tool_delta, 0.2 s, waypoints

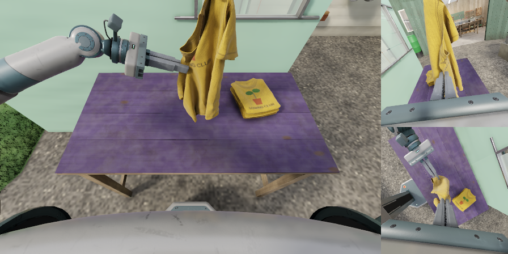R 65 131 414, 1 100 7, 60 -6 79, 2. L -20 331 424, 93 35 8, 6 8 -100, 3. Base. Head 0 58. Camera 651, 0 85 53, 100 0 0

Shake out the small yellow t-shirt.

R497500500499501463498 L500509514496507496502 B500500500 E502499
